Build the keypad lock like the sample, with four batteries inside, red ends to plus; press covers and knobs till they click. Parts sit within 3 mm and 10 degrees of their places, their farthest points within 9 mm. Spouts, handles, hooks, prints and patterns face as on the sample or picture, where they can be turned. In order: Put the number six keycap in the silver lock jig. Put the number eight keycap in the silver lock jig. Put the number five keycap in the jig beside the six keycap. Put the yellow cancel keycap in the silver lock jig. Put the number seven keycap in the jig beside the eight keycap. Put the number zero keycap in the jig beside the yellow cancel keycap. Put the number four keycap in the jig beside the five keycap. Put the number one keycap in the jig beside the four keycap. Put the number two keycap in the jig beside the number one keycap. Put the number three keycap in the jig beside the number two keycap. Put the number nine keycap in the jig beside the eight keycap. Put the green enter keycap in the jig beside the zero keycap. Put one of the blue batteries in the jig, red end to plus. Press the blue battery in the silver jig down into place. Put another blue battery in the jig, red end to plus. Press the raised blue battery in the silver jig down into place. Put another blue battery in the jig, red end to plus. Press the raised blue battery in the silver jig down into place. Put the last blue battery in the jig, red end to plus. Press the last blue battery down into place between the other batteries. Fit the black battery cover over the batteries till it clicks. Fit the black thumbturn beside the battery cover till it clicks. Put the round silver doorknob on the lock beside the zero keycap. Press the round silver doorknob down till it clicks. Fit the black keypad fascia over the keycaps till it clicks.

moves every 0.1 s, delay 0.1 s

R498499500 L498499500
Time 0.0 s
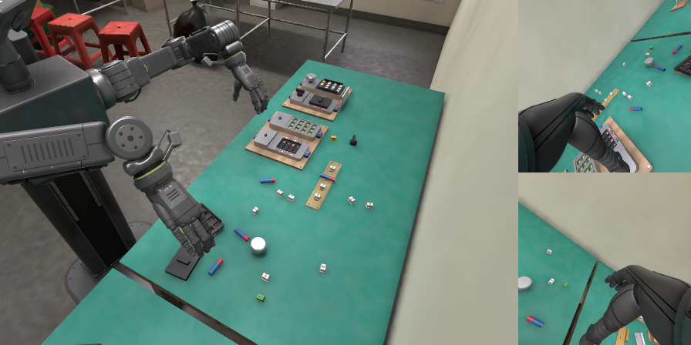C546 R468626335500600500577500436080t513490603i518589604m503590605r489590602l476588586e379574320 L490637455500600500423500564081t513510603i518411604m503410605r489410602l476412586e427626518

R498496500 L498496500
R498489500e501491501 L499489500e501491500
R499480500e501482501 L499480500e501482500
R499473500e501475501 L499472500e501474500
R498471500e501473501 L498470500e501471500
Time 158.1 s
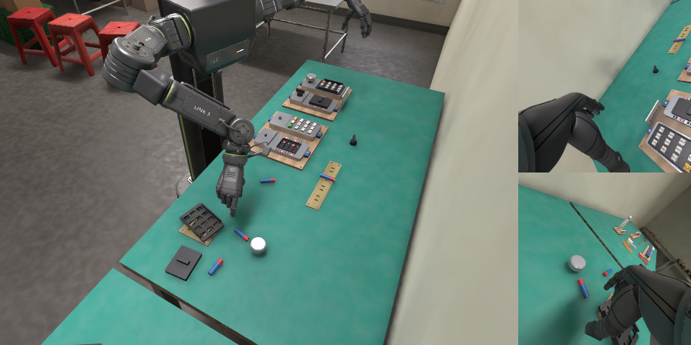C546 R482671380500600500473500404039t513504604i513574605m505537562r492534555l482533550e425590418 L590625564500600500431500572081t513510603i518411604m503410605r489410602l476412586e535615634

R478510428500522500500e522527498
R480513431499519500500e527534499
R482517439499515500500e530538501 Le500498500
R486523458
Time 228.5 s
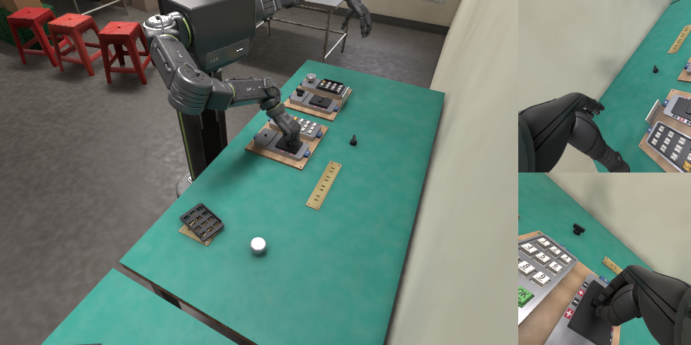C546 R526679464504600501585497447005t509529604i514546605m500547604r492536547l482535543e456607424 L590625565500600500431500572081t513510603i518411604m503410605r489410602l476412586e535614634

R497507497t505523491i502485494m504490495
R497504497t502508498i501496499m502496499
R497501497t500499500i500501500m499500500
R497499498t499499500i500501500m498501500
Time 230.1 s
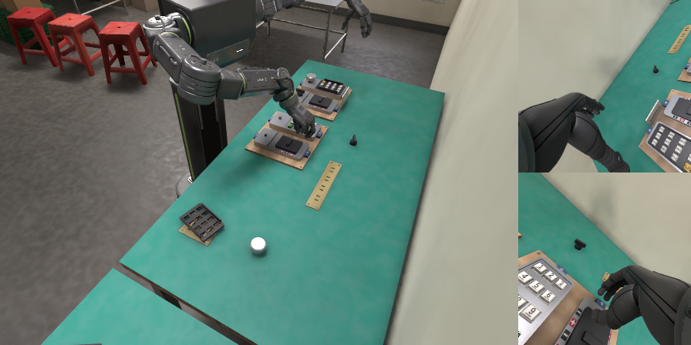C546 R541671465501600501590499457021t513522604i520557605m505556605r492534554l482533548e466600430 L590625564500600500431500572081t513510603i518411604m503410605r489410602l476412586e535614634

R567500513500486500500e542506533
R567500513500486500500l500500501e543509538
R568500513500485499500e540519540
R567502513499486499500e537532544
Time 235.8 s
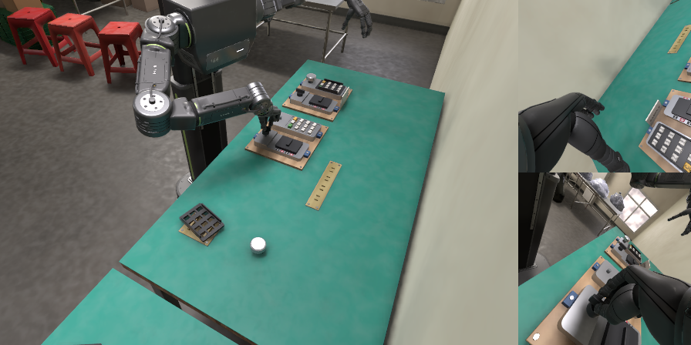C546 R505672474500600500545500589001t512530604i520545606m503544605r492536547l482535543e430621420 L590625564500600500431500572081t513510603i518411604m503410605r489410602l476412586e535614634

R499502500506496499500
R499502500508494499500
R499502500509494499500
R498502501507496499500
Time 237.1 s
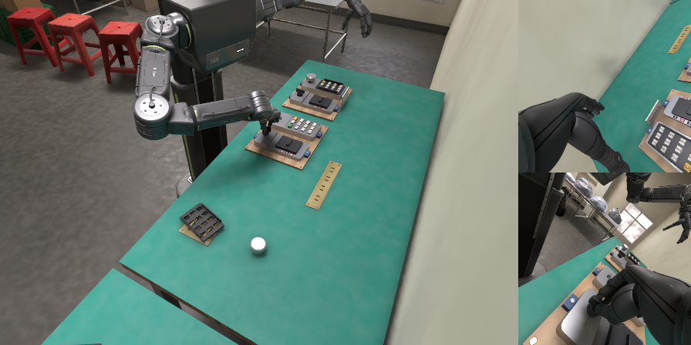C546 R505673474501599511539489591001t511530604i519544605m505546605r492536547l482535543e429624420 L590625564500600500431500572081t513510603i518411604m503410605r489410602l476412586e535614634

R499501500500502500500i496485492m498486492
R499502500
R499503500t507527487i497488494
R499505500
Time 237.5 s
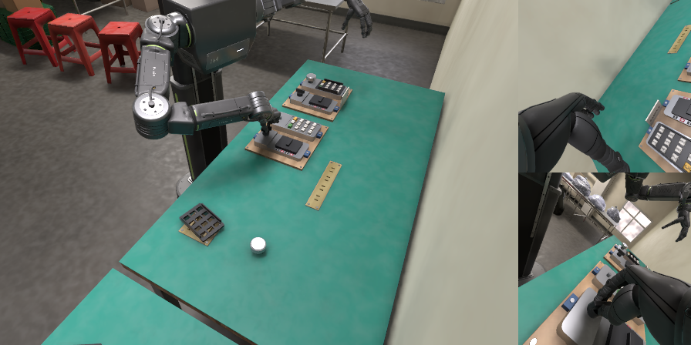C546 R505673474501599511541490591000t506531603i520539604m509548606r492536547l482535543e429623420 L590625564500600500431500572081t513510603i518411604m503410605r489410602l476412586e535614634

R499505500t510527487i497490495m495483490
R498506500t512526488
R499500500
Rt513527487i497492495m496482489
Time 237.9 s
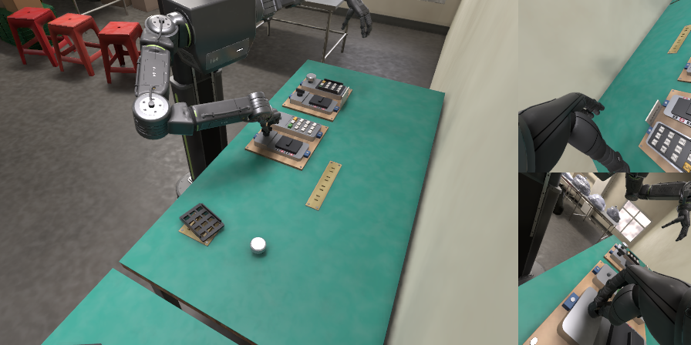C546 R505674474501599511541489590000t505532603i520538603m508548606r492536547l482535543e429623420 L590625564500600500431500572081t513510603i518411604m503410605r489410602l476412586e535614634

hold
Rt514527486i496491495m497481489
hold
hold
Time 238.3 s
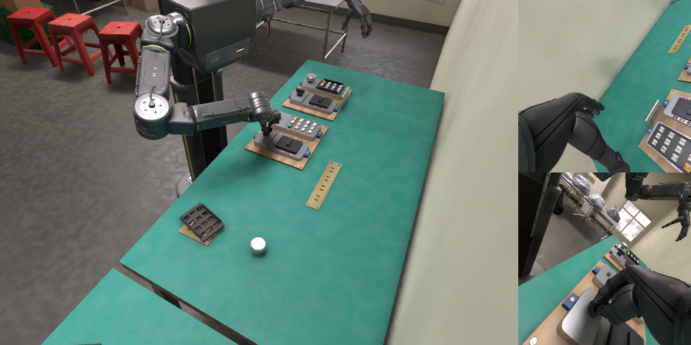C546 R505674474501599511541490590001t509531603i518543605m505546605r492536547l482535543e429623420 L590625564500600500431500572081t513510603i518411604m503410605r489410602l476412586e535614634

Rt511528486i498485493m499483490
R498500500500503499500
R498499500501507499500t506528486i498481491m499487492
R497498499502510499500
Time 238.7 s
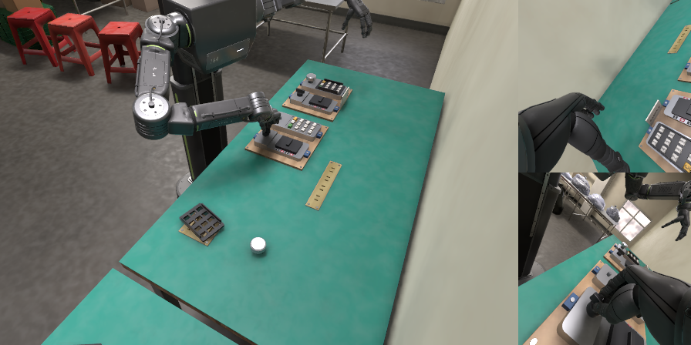C546 R505674474501599511543489590001t515531604i518546606m505543604r492536547l482535543e429624420 L590625564500600500431500572081t513510603i518411604m503410605r489410602l476412586e535614634

R497497499503512499500
R497497499504513499500
R497497500504513499500
R497498499503511499500t503528486m497489493
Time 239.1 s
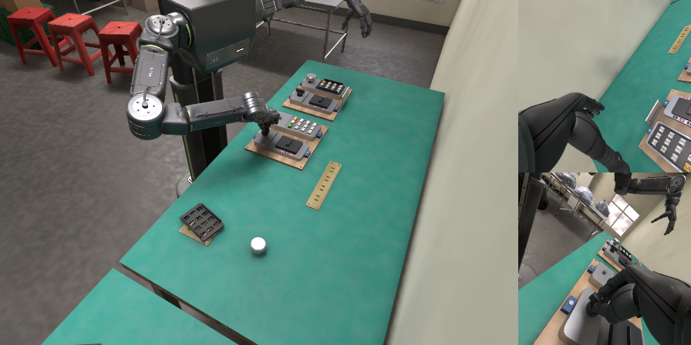C546 R504673474504599514555486582001t516530604i520546606m507543604r492536547l482535543e424624420 L590625564500600500431500572081t513510603i518411604m503410605r489410602l476412586e535614634

R498499500
R499502500
R499504500
R499505500
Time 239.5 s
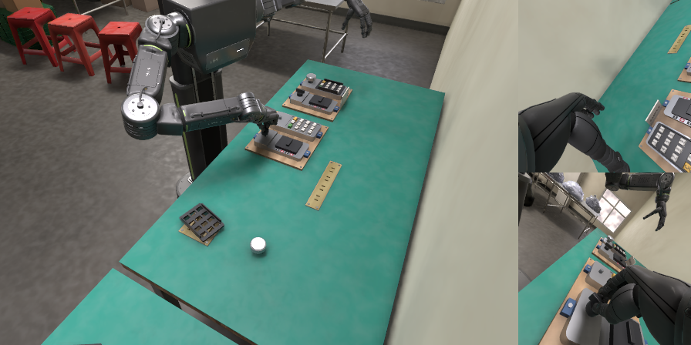C546 R504673474505599516560484579001t515530604i520546606m507543604r492536547l482535543e422624420 L590625564500600500431500572081t513510603i518411604m503410605r489410602l476412586e535614634

R499505500
R499506500t502528487
R499508500
R499500500
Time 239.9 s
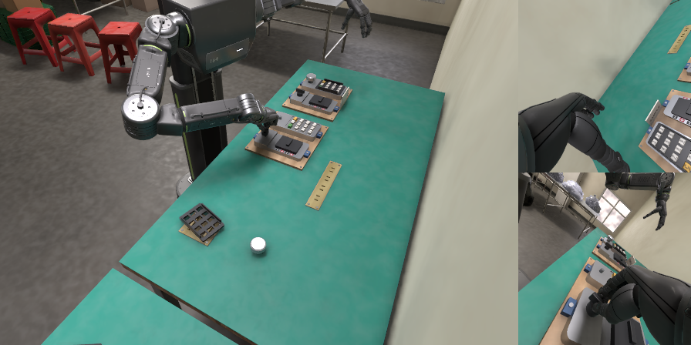C546 R504674474506599516560484578001t515531604i520546606m507543604r492536547l482535543e422624420 L590625564500600500431500572081t513510603i518411604m503410605r489410602l476412586e535614634

hold
Rt502528486i496482492
hold
hold
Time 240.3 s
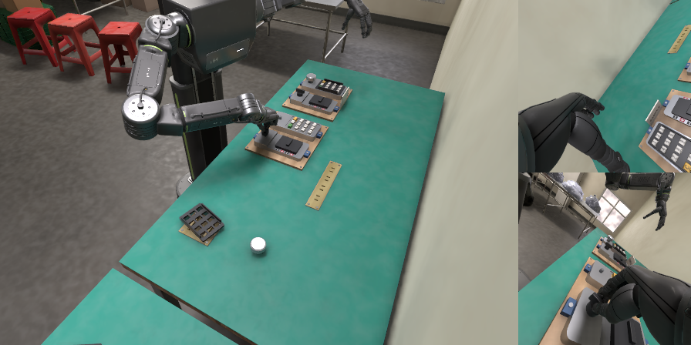C546 R504674474505599516560484578002t515530604i519546606m507543604r492536547l482535543e422624420 L590625564500600500431500572081t513510603i518411604m503410605r489410602l476412586e535614634

hold
hold
R499500500499496500500
R500500500499492500500
R500499500498488501500
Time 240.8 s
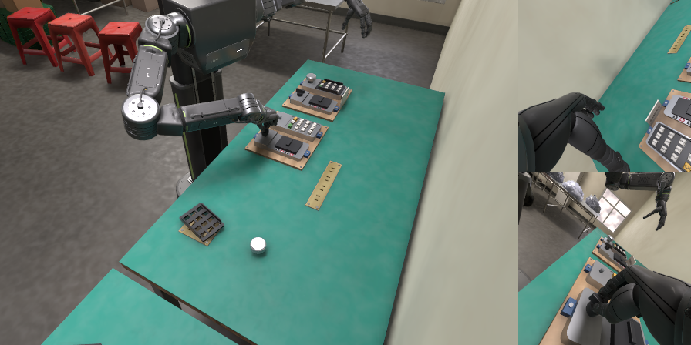C546 R504674474505599516559484579002t515530604i519546606m507543604r492536547l482535543e422624420 L590625564500600500431500572081t513510603i518411604m503410605r489410602l476412586e535614634

R500499500498486501500
R500499500498485501500
R501498500498485501500
R501498501498486501500
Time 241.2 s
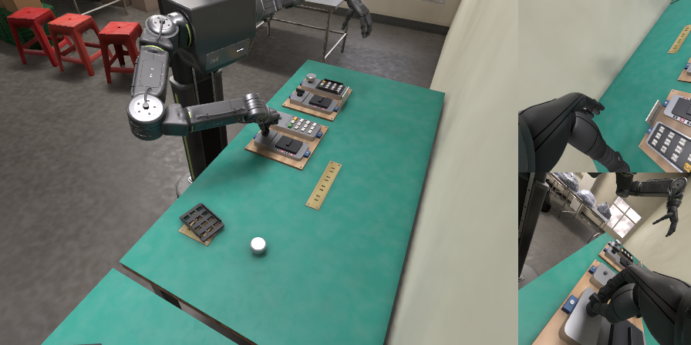C546 R504674474502599514546487588002t515530604i519546606m507544604r492536547l482535543e427625421 L590625564500600500431500572081t513510603i518411604m503410605r489410602l476412586e535614634

R500498501498486501500
R500498501498486501500
R500498501498486501500
R500499500
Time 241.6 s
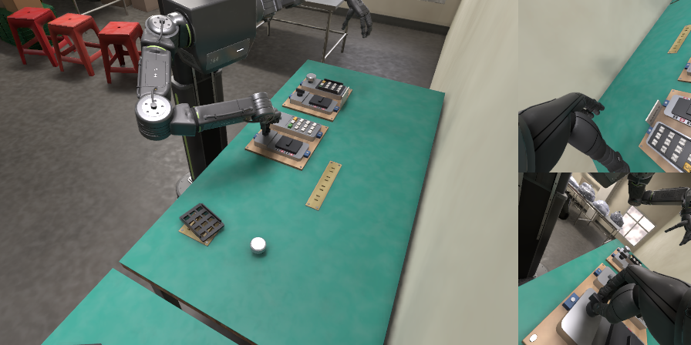C546 R505673474499599512534489593002t515530604i519546606m507544604r492536547l482535543e431625421 L590625564500600500431500572081t513510603i518411604m503410605r489410602l476412586e535614634

R499501500499494500500
R498503500
R498504500
R499505500
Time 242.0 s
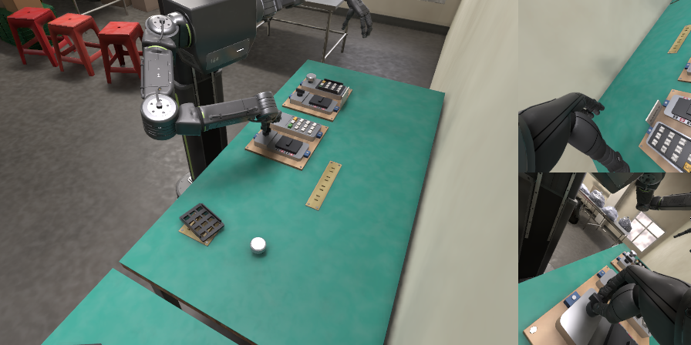C546 R505674474498599511526490596002t515530604i519546606m507544604r492536547l482535543e434625421 L590625564500600500431500572081t513510603i518411604m503410605r489410602l476412586e535614634

R499505500
R499505500
R499505500
hold
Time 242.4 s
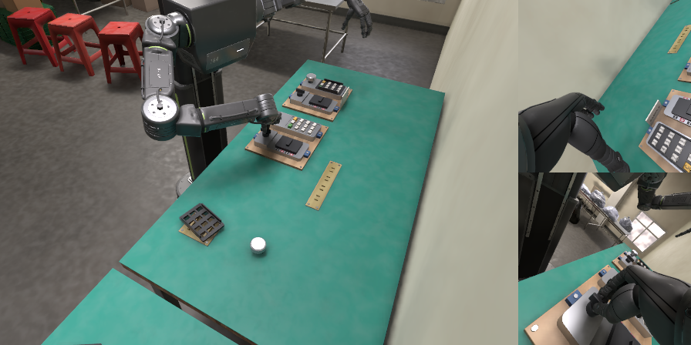C546 R505675474498599511526490596002t515530604i519546606m507544604r492536547l482535543e434626421 L590625564500600500431500572081t513510603i518411604m503410605r489410602l476412586e535614634

R499502500
hold
hold
R498502500
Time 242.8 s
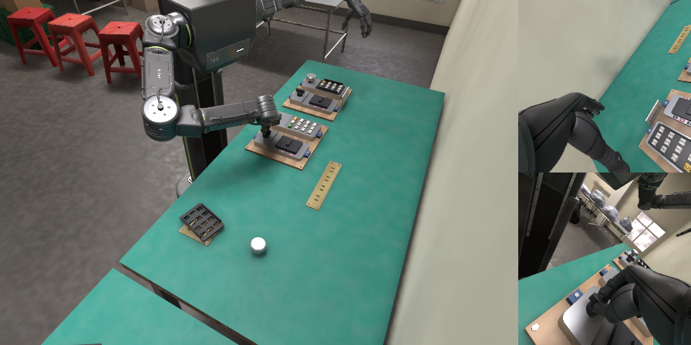C546 R505676474498599511526490596002t515530604i519546606m507544604r492536547l482535543e434626422 L590625564500600500431500572081t513510603i518411604m503410605r489410602l476412586e535614634

R498504500
R498506500
R499507500
R499508500
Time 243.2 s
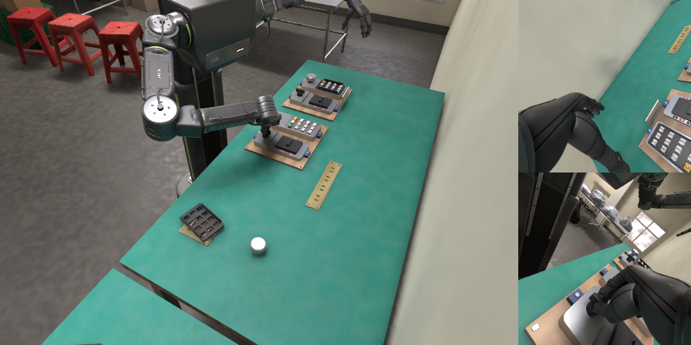C546 R505676474498599510526490596001t515530604i519546606m507544604r492536547l482535543e434626422 L590625564500600500431500572081t513510603i518411604m503410605r489410602l476412586e535614634

R499510500
R499511500e501502501
R499512500
hold
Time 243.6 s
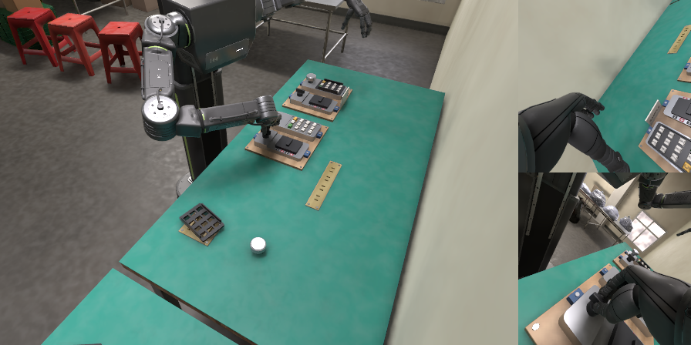C546 R505676474498599510526491596001t515531604i519546606m507544605r492536547l482535543e434626422 L590625564500600500431500572081t513510603i518411604m503410605r489410602l476412586e535614634

hold
hold
R498508500t501521491i497486494m497490494
R498503500t500508497i499495498m499497498
R498500500t500499500i501500500m500501500
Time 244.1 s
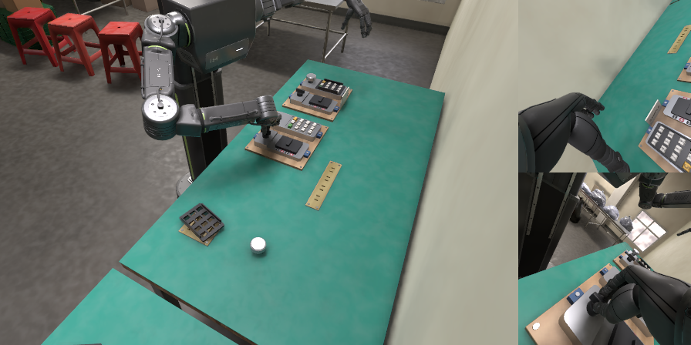C546 R505677474498599510525491596002t515531604i518547606m507545605r492536547l482535543e434625422 L590625564500600500431500572081t513510603i518411604m503410605r489410602l476412586e534614634

R499498501t500498500i501501500
R498497501t500498500i500501500m500501500
Rt500498500i499502500m500502500
R498497500t500495500i500509500m501507500r500499501l500499501
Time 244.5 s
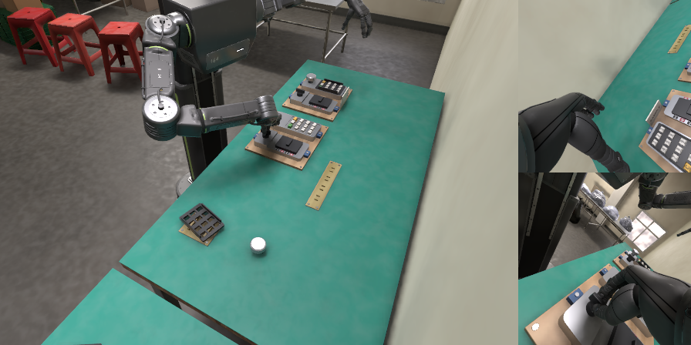C546 R505676474497599510526491596007t515528604i519549607m507547605r492536547l482535543e434625422 L590625564500600500431500572081t513510603i518411604m503410605r489410602l476412586e535614634

R499495500t499489500i500511499m500512500r500499504
R499486500t498485501i500512499m499515500r500499503l500499504
R499478496500502500500t498483500i500512499m499515500r500499506
R498476481500507500500t499485500i501515499m498516500r500499504
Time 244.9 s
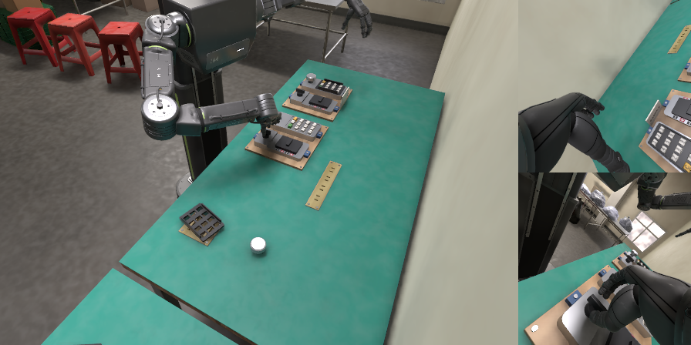C546 R505673474498599510526491596037t513513604i519563606m507563605r492534552l482534546e434624421 L590625564500600500431500572081t513510603i518411604m503410605r489410602l476412586e534614634

R496480462499513500500t499491500r500500504l501499503
R495487447499519500500t500497500r500500502
R495494439498522500500i500502500e466486495
R495498436498525500500l500500501
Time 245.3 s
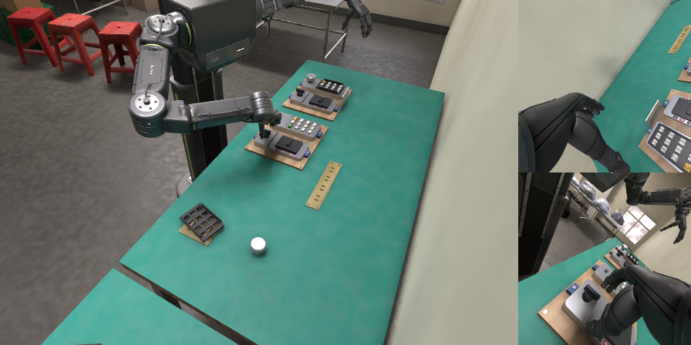C546 R504668460499600510542491590056t513505604i520573605m505574605r492534555l482533549e425620419 L590625564500600500431500572081t513510603i518411604m503410605r489410602l476412586e534614634

R495500435498526500500l500500501
R495500435498526500500
R495501435498526500500
R494502434498526500500
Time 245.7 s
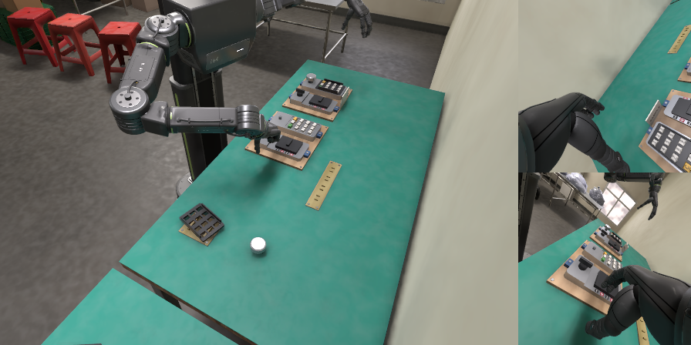C546 R503668440502600508565493575056t513505604i520574605m505574605r492534555l482533550e416618419 L590625564500600500431500572081t513510603i518411604m503410605r489410602l476412586e534614634

R494502434497526501500
R495501435497525501500
R495501436497525501500
R495501436498526501500e497493499
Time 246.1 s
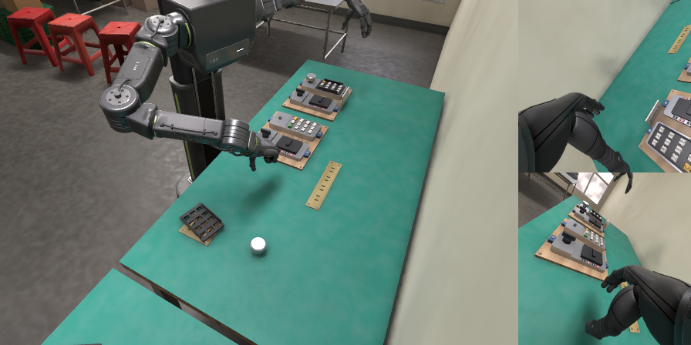C546 R502668419502600505584495555056t513505604i520574605m505574605r492534555l482533550e412617419 L590625564500600500431500572081t513510603i518411604m503410605r489410602l476412586e534614634

R495501435498526501500
R495501435498526501500
R496502435498526501500
R496501435498526501500
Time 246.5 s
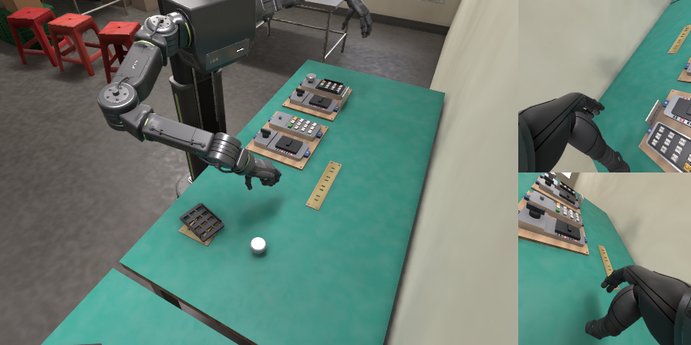C546 R501669401502600504595497532056t513505604i520574605m505574605r492534555l482533550e412615419 L590625564500600500431500572081t513510603i518411604m503410605r489410602l476412586e534614634

R496501435497526501500
R496501435498526502500
R496503436498526502500
R497507438498523502500
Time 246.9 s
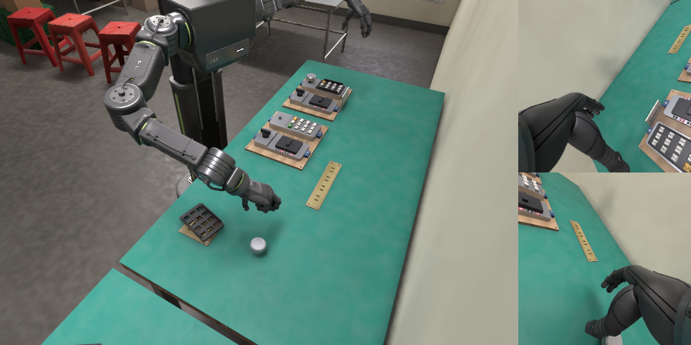C546 R499670377501600502600499501056t513505604i520574605m505574605r492534555l482533550e418615418 L590625564500600500431500572081t513510603i518411604m503410605r489410602l476412586e534614634

R497512444498519501500
R498519461498513501500
R498523479
R499519492
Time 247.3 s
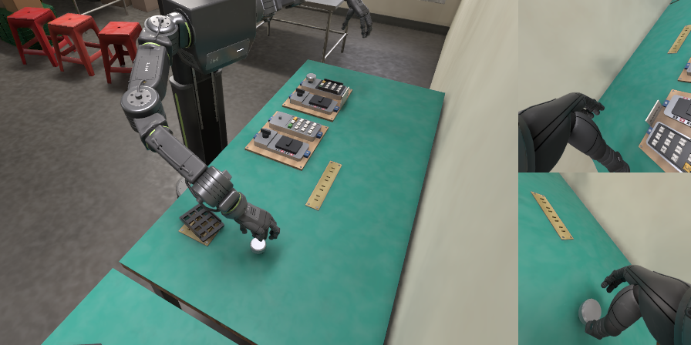C546 R499674363500600501599500485056t513505604i520574605m505574605r492534555l482533550e426617419 L590625564500600500431500572081t513510603i518411604m503410605r489410602l476412586e534614634

R500511498
hold
hold
hold
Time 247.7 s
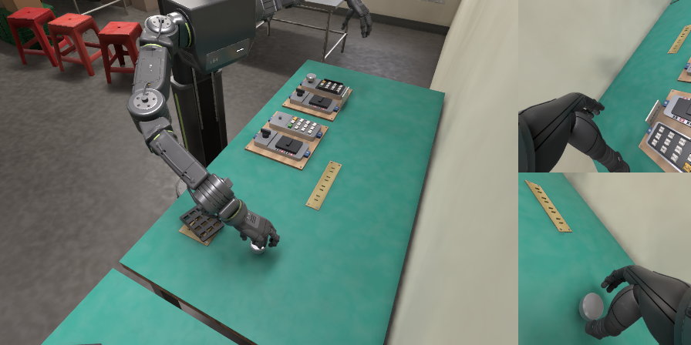C546 R499677362500600500599500483056t513505604i520574605m505574605r492534555l482533550e429619419 L590625564500600500431500572081t513510603i518411604m503410605r489410602l476412586e534614634

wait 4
R500499502
hold
hold
hold
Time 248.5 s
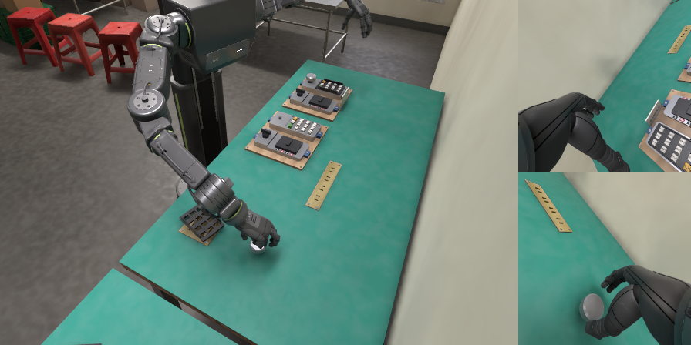C546 R499677362500600500599500483056t513505604i520574605m505574605r492534555l482533550e429619419 L590625564500600500431500572081t513510603i518411604m503410605r489410602l476412586e534614634

hold
R498506500
R498512501
R499516501
R499516501
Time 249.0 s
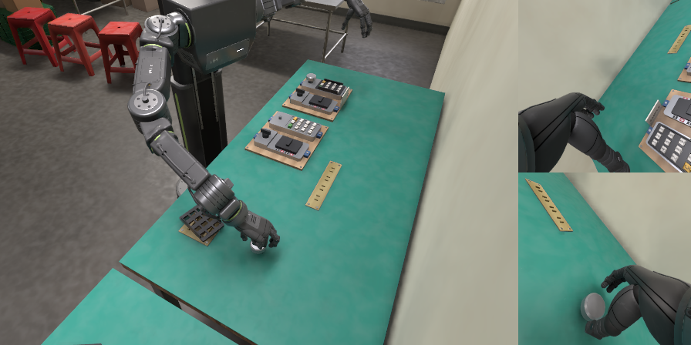C546 R499679362500600500599500483056t513505604i520574605m505574605r492534555l482533550e429620419 L590625564500600500431500572081t513510603i518411604m503410605r489410602l476412586e534614634

hold
R499506501
hold
hold
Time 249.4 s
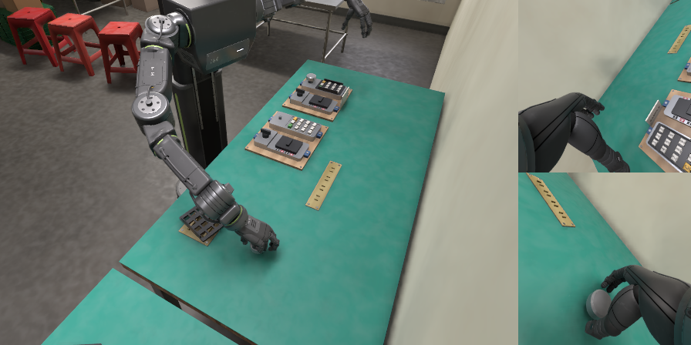C546 R499683362500600500599500483056t513505604i520574605m505574605r492534555l482533550e430622420 L590625564500600500431500572081t513510603i518411604m503410605r489410602l476412586e534614634

hold
R499499500500499500500t500504500i500496500m500497500
R499499500500498500500t500510500i500491500m500492500
Rt500513500i500487500m500488500
Rt499512500i500488500m500488500
